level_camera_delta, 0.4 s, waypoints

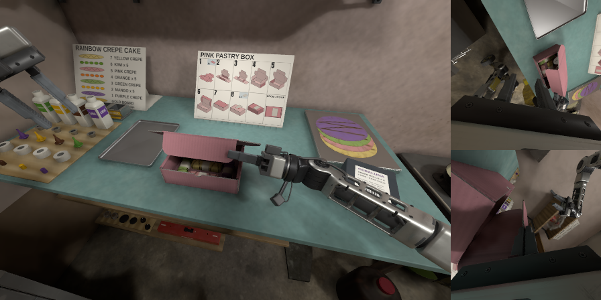R 19 300 323, -97 -9 24, -15 -60 -79, 2. L -311 158 280, 29 95 12, 71 -30 63, 39. Base. Camera 439, 0 66 75, 100 0 0

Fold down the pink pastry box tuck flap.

R501514504531501494498 L500500500
